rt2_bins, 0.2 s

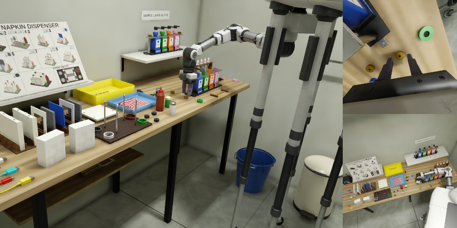R 482 398 42, 0 0 -100, -97 -23 0, 39. Base. Camera -1062 1085 581, 86 -34 -38, -33 -94 8

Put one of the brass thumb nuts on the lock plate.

0 129 128 116 129 128 112 164 128 128 128
